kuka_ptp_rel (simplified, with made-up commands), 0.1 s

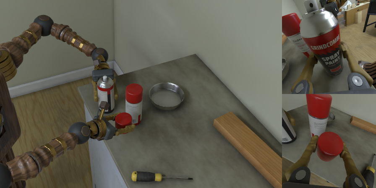R joints 103 1 72 78 62 15 48, 556 221 100, 43 80 -42, 88 -47 0, 59. L joints 102 96 68 109 -12 -45 88, 431 343 78, 49 -84 -22, -86 -51 0, 64. Torso joints 350. Camera 864 -581 1071, -21 69 -69, 94 33 4

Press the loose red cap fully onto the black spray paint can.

R: PTP_REL {A1 2.33, A2 -0.39, A3 0.64, A4 1.39, A5 1.17, A6 0.74, A7 0.96}
R: GRIP(56.0)
L: GRIP(52.3)
